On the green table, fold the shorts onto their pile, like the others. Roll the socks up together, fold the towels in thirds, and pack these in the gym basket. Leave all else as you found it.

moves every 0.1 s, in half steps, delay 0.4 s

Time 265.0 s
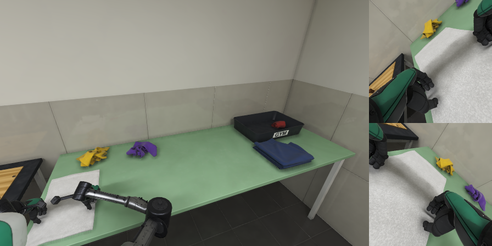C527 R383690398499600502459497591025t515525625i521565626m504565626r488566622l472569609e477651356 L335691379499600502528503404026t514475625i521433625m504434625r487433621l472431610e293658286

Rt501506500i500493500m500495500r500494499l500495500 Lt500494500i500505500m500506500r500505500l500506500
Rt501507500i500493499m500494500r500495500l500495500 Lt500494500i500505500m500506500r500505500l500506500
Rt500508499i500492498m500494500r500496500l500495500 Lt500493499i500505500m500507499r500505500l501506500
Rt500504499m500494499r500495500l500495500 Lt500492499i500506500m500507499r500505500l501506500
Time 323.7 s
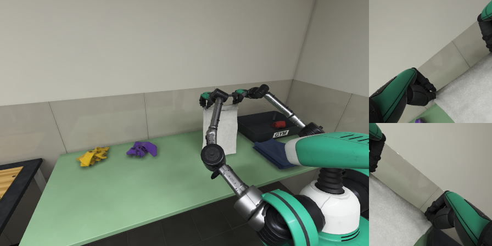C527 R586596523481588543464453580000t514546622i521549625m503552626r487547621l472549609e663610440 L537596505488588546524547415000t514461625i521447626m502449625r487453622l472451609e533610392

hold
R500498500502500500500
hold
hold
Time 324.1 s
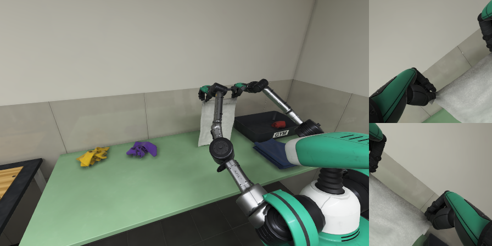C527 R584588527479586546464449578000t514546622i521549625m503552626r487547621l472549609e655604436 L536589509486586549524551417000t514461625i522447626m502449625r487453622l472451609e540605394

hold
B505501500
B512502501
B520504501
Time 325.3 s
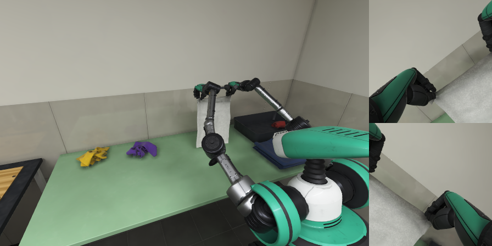C527 R576589539479586547465448578000t514546622i521549625m503552626r487547621l472549609e649604447 L528589520486586549525551418000t514461625i522447626m502449625r487453622l472451609e533606405

hold
hold
hold
hold
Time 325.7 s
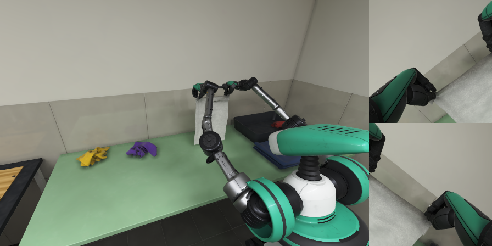C527 R575588541479586547465449578000t514546622i521549625m503552626r487547621l472549609e647604450 L527589523486586550525551418000t514461625i522447626m502449625r487453622l472451609e531606407

hold
hold
L500500500
hold
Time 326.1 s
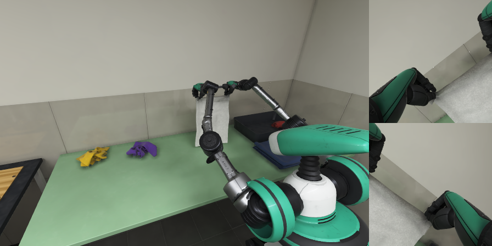C527 R575589541479586547465449578000t514546622i521549625m503552626r487547621l472549609e647604450 L527589523486586549525551418000t514461625i522447626m502449625r487453622l472451609e531606408

hold
hold
hold
hold
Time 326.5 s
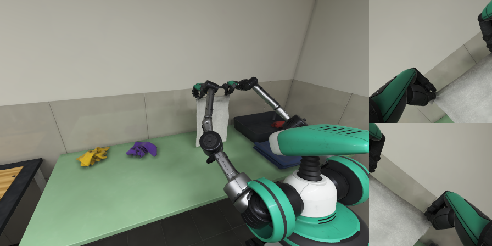C527 R575588541479586547465449578000t514546622i521549625m503552626r487547621l472549609e647604450 L527589523486586550525552418000t514461625i522447626m502449625r487453622l472451609e531606407

hold
hold
hold
hold
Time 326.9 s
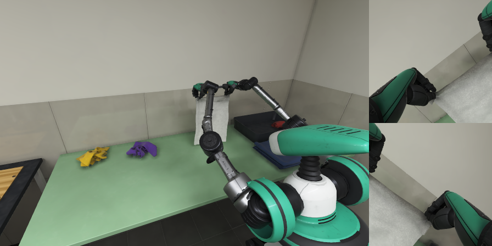C527 R575588541479586547465449578000t514546622i521549625m503552626r487547621l472549609e647604450 L527589523486586550525552418000t514461625i522447626m502449625r487453622l472451609e531606408

hold
hold
hold
hold
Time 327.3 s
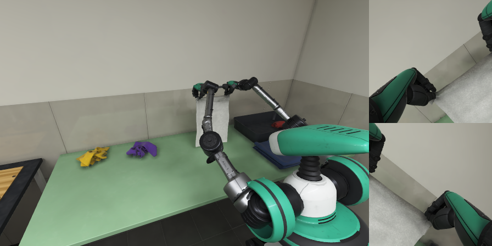C527 R575588541479586547465449578000t514546622i521549625m503552626r487547621l472549609e647604450 L527589523486586550525551418000t514461625i522447626m502449625r487453622l472451609e531606408

hold
hold
hold
hold
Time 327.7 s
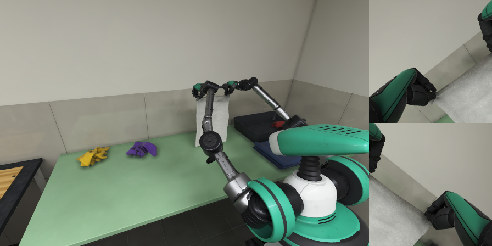C527 R575588541479586547465449578000t514546622i521549625m503552626r487547621l472549609e647604450 L527589523486586550525551418000t514461625i522447626m502449625r487453622l472451609e531606408

hold
hold
hold
hold
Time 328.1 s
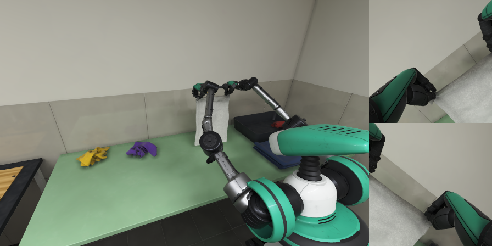C527 R575588541479586547465449578000t514546622i521549625m503552626r487547621l472549609e647604450 L527589523486586550525551418000t514461625i522447626m502449625r487453622l472451609e531606408

hold
hold
hold
hold
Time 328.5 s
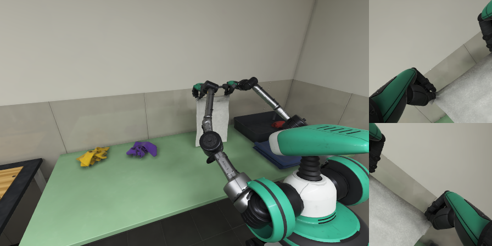C527 R575588541479586547465449578000t514546622i521549625m503552626r487547621l472549609e647604450 L527589523486586550525551418000t514461625i522447626m502449625r487453622l472451609e531606408

hold
hold
hold
hold
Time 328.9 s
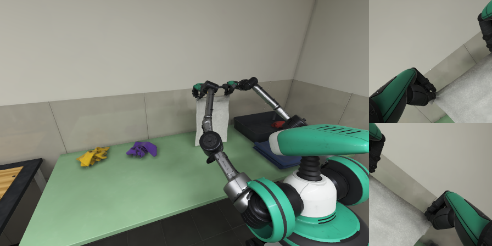C527 R575588541479586547465449578000t514546622i521549625m503552626r487547621l472549609e647604450 L527589523486586550525551418000t514461625i522447626m502449625r487453622l472451609e531606408

hold
hold
hold
hold
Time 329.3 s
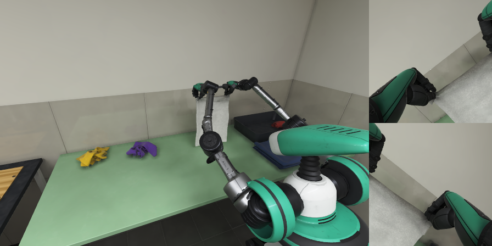C527 R575588541479586547465449578000t514546622i521549625m503552626r487547621l472549609e647604450 L527589523486586550525551418000t514461625i522447626m502449625r487453622l472451609e531606408

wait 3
R501512504 L503510505
R505526507 L505524509
R508544501498500500500 L508544503498500502500
R512554490 L509554491496500501500
R514556474496500499500 L514554474496500499500
R516552462494500499500 L514550462494500497500
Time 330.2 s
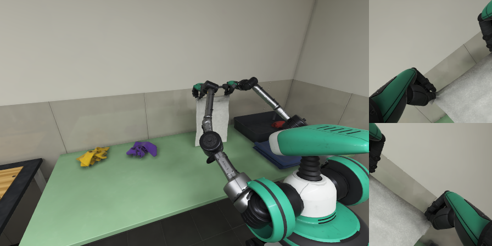C527 R575589541479586547465448578000t514546622i521549625m503552626r487547621l472549609e647605450 L527589523486586550525552418000t514461625i522447626m502449625r487453622l472451609e531606408

R517546454492500497500 L517546456492502497500
R518544452492500497500 L517544454492502497500
R517544454492500497500 L517546454492500497500
R517544454490500496500e542520504 L517546454492500497500e464520472
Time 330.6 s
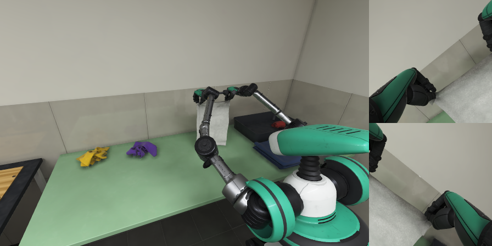C527 R577599540480586546465449579000t514546622i521549625m503552626r487547621l472549609e656613455 L529599522485587548524550417000t514461625i522447626m502449625r487453622l472451609e525613406

R517544454490498496500e542518502 L517544454492500499500
R518544452492498497500 L518544452492500499500
R518546452492500497500 L518544452492500497500
R517546454492500497500 L517546454490500496500
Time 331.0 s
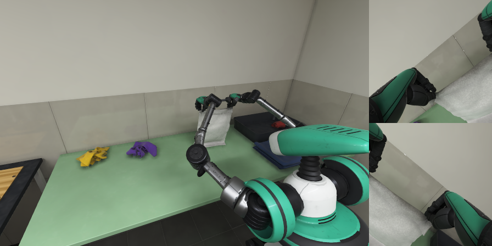C527 R581609530481588543464453581000t514546622i521549625m503552626r487547621l472549609e665620458 L532609512487589544525546415000t514461625i522447626m502449625r487453622l472451609e516620401

R517546454492500497500 L517546454490500496500
R519544454492500497500 L517546454492502499500
R519544454493500495500 L517544454492502499500
R517544454491500495500 L517544454492500499500
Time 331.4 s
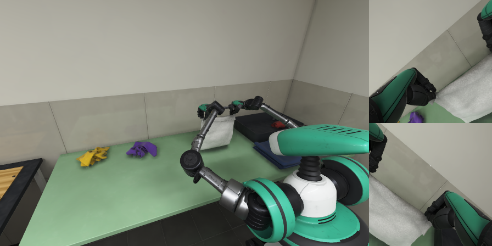C527 R584619521483591538463458583000t514546622i521549625m503552626r487547621l472549609e674624458 L536618503488591540526542413000t514461625i522447626m502449625r487453622l472451609e510624396

R515546454490500496500 L517544454492500497500
R517546454492500497500e529512494 L517546456492500497500
R517546454492500497500 L515546454492500497500
R517544454492500497500 L517546454490500498500e486510476
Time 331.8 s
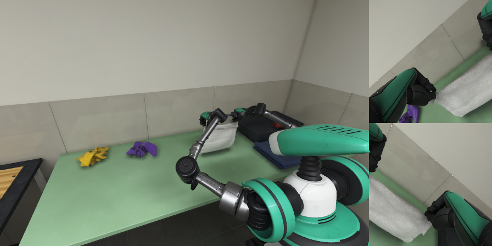C527 R588628511485593534462463585000t514546622i521549625m503552626r487547621l472549609e680629458 L539628493490593536526537411000t514461625i522447626m502449625r487453622l472451609e505629391

R517546454492500497500 L517546454490500498500e487508478
R517546454491500495500 L517546456490500498500
R517548456491500495500 L517548456490500496500
R517544456491500495500 L517546456488500496500
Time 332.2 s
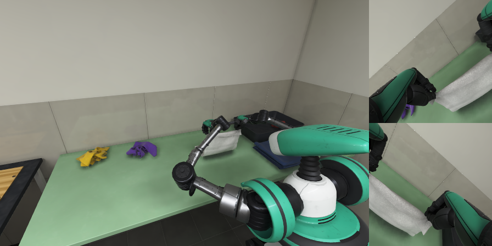C527 R591638502487595529461468586000t514547622i521549625m503552626r487547621l472549609e686632457 L543637484491595531527533409000t514461625i522447626m502449625r487453622l472451609e502633386

R517546456488500496500 L517546456488500496500
R517544454488500496500 L517546454488500498500
R517546454491500495500 L515546456488500498500
R517546454491500495500 L515546456490500496500
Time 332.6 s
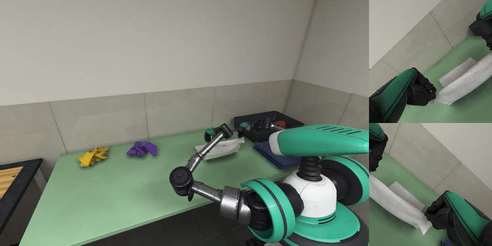C527 R594647492489596524461474588000t514547622i521549625m503552626r487547621l472549609e690636456 L546647475493596526527527407000t514461625i522448626m502449625r487453622l472451609e499635381

R517546456489500494500 L517546456490500496500
R517546456488500496500e517508493 L517546454488500496500e493506481
R517546456490498496500 L517546456488500498500
R517546454491498495500 L517546456490500498500
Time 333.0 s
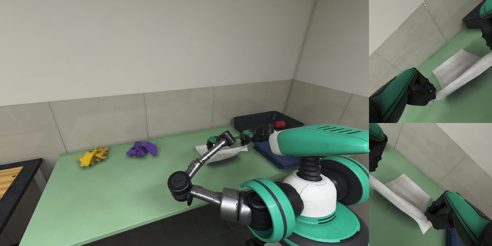C527 R598657483492598518460481590000t514547622i521549625m503552626r487547621l472549609e693639454 L550657465494598518528519406000t514461625i522448626m502449625r487453622l472451609e498638378

R517546454491500495500 L517546456490500496500
R517546456491500495500 L517546456488500496500
R517546456488500496500 L515546456488500496500
R517546456488500496500 L517546454488500498500
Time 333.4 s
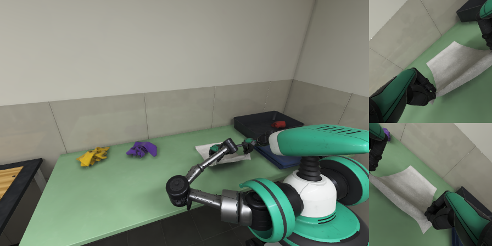C527 R601666474495599511459488591000t514547622i521549625m503552626r487547621l472549609e697642452 L553666456497599511528512405000t514461625i522448626m502449625r487453622l472451609e496640374

R517546454491500495500 L517548454490500498500
R517544458491500495500 L515546458490500496500
R511532467492500497500 L511534467492500497500
R507522479494500497500 L507520481494500499500
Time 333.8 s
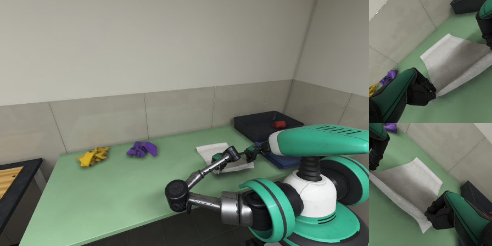C527 R605676465498600504459495591000t514547622i521549625m503552626r487547621l472549609e700645451 L556676447499600504528504404000t514461625i522448626m502449625r487453622l472451609e496643371

L504508490
hold
hold
hold
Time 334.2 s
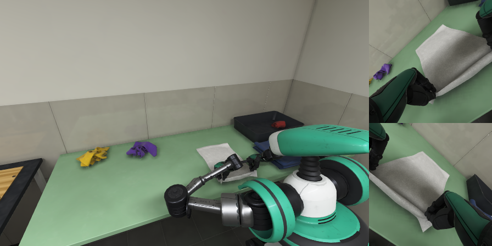C527 R608685456501600498459502591000t514547622i521549625m503552626r487547621l472549609e701649449 L560685438501600498528498404000t514461625i522448626m502449625r487453622l472451609e495646367

hold
hold
L500500502
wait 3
Rt505523487i498486493m502490494r500502501l499502500 L500500500500502500500t505465482i497520490m502508495r500498500l500498500
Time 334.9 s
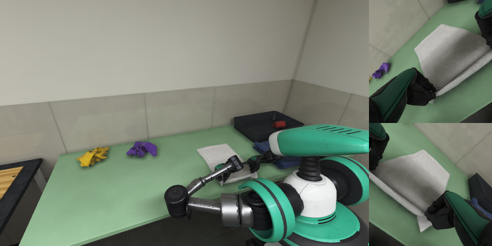C527 R608686455501600497459503591000t514547622i521549625m503552626r487547621l472549609e701649449 L560686437501600497528497404000t514461625i522448626m502449625r487453622l472451609e495647367

Rt503506496i500501499m501502497r500511501l498509501 Lt503484492i499503498m501496498r499489501l498491501
Rt501483502i501515500m501510498r498524502l499521501 L500498500t501509499i499488500m500484500r499477502l499480501
Rt500474503i500517500m500514499r500521500l501521500 L500496500t501518500i499483500m501482500r500480500l500479500
R500496500m500515501r501512499 L500494500t501521501i499482499m502484501r501488499l501487499
R500494500t500488501i499510500r501504498l501506499 L500494500t500512500i499490499m501493500r501495499l501493499
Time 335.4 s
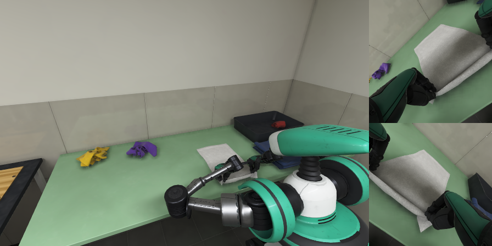C527 R608686455501600497459503591000t514547622i521551626m504553626r487549622l472550609e701649449 L560686437501600497528497404000t514460625i523448626m502448625r487452622l472450609e495647367

R500492500502500502500i499504500 L500492500502500500500t500503500i500497499
R500490500504500503500t501500500r500501500 L500490500504500501500i500501500m500501500
R500486502 L500486502504500501500
R499482504504500501500e499486504 L499482504504500501500
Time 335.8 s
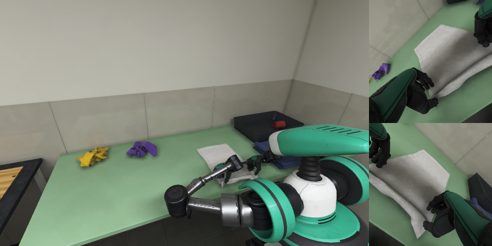C527 R608686455501600497459503591030t514524624i521568626m504569625r487571622l472572610e701649449 L560685437501600497527497404034t515477624i521429626m504429625r487430622l472428609e495647367

R498476510504500501500 L498476510504500501500
R499472518504500503500 L498472516504500501500e500484510
R499464532506500503500 L496464528504500501500
R497460544506500503500 L494460542506500503500
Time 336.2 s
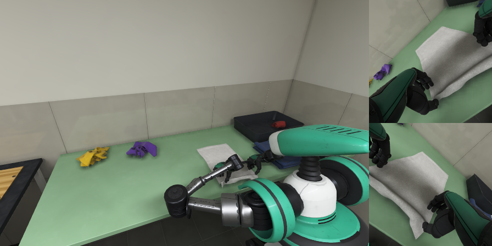C527 R608683455500600499459501591034t515522624i521571626m504571625r487572622l472574609e701649449 L560683438500600499527499404035t515478624i521429625m504429625r487428622l472426609e495646367

R489470555 L488468553
R483484560 L481484560500500500500
R478496563 L476494565
R478500561498500500500 L476498563
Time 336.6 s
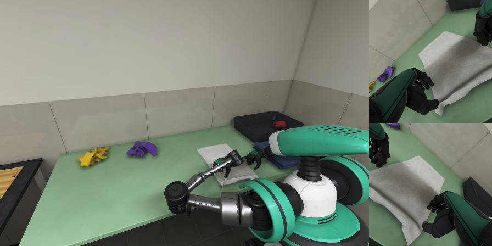C527 R608677460499600502459497591033t515523624i521571626m504571625r487572622l472574609e702646449 L559677442500600502527502404034t515478625i521429625m504429625r487428622l472426609e495643369

R482500548 L482500548
R489500529 L489500529
R494498511
hold
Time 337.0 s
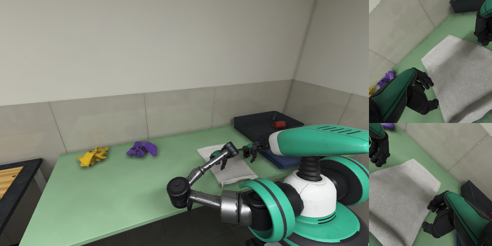C527 R604674473499600502459497591033t515523624i521571626m504571625r487572622l472574609e700644451 L555674455499600502527502404034t515478625i521429625m504429625r487428622l472426609e497643375

L500500500
hold
hold
R496500514t500502500i500498500r500497500l500498500 L496500514t500497500i500501500r500502500l500503500
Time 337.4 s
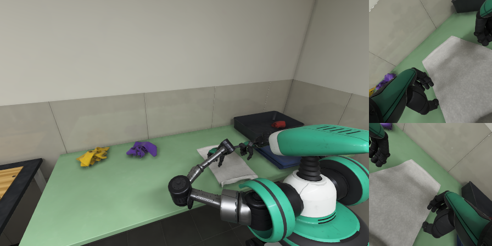C527 R602674478499600502459498591033t515523624i521571626m504571625r487572622l472574609e697645452 L553674460499600502527502404034t515478625i521429625m504429625r487428622l472426609e498643378

R491502529t500510498i500494498m500497499e491494505 L491500529t501489498i500505499m500502499
R486504550t500502500i500498500m500499500e483494507 L486502548t500497500i500502500m500501500e510494524
R482504562t501509498i500495499m500497499e476496508 L482504562t500490498i500506499m500503500
R479504570t500496501i500502501m500499501 L479504568t499504501i500499501m500501501
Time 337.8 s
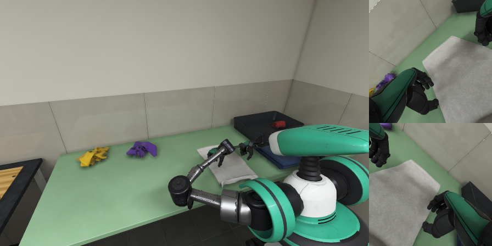C527 R602674478499600502459498591033t515523624i521571626m504571625r487572622l472574609e697645452 L553674460499600502527502404034t515478625i521429625m504429625r487428622l472426609e498644378

R479504570502500500500 L479502570500500500500
R479504570 L479502570
R479504570 L479504570i500499500
R479512568 L482514566
